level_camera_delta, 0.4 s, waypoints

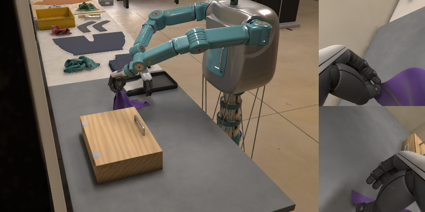R -65 816 1633, 0 100 -1, 35 -1 -94, 39, tips 15 20 124, 21 74 126, 4 74 126. L -212 759 1538, -16 98 7, 92 17 -36, 0, tips 15 -42 122, 21 -55 124, 4 -54 124. Base. Camera 1736, 0 48 87, 100 0 0

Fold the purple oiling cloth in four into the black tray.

R497512485500485501501t500500500i500500500m500500500 L500500500t502488495i499509496m500503499
